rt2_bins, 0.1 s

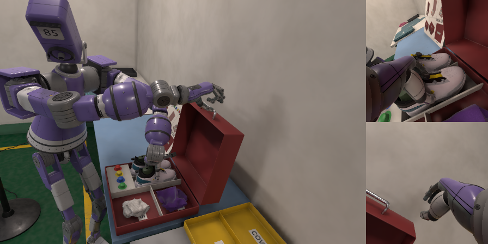R 683 150 511, 46 59 -67, 39 54 75, 30, tips 15 24 125, 24 70 125, 6 70 125, -10 40 66. L 436 148 71, 8 11 -99, 81 -58 0, 61, tips 14 -10 124, 20 -87 126, 2 -84 125, -13 -84 121. Base. Camera 961 -596 806, -43 79 -44, 85 52 10

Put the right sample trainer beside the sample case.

0 128 128 128 128 128 128 175 128 128 128 128 128 128 128 128 128 128 128 128 128 128 129 128 128 128 66 128 127 128 128 129 128 128 128 128 128 129 128 128 128 128
